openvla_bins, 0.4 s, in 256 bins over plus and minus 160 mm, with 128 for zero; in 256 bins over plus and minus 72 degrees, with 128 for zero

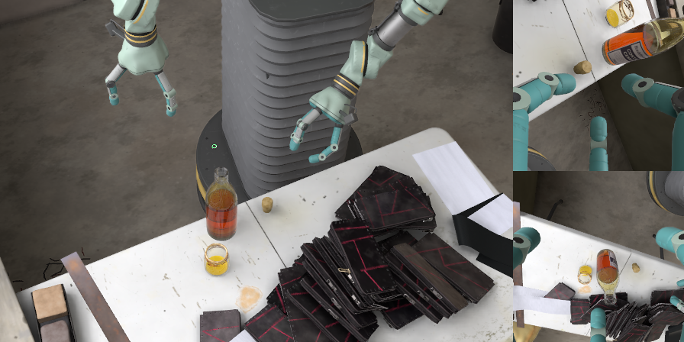R -218 -157 1571, -3 61 79, 95 -22 20, 116, tips 0 -66 146, 57 33 147, -57 33 147. L 101 -51 1743, -57 81 12, -44 -18 -88, 50, tips 0 33 146, 28 -16 147, -28 -16 147. Camera 1491, 3 -61 -79

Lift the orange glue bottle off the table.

128 128 128 128 128 128 209 128 128 128 128 128 128 128 128 128 106 157 156 113 104 123 91 128 128 128 128 128 128 128 128 128
